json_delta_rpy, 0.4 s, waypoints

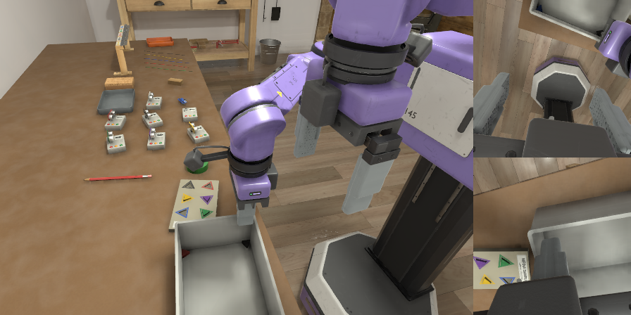R 614 53 109, 1 0 -100, 18 98 1, 0. L 562 169 300, 0 0 -100, 0 -100 0, 94. Camera 763 374 520, -29 -74 -61, -94 35 2

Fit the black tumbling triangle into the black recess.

{"right": {"position": {"x": -3.8, "y": -2.9, "z": -85.7}, "rotation": {"roll": -0.4, "pitch": 0.6, "yaw": 0.0}}, "left": {"position": {"x": 0.3, "y": -0.9, "z": 0.0}}}
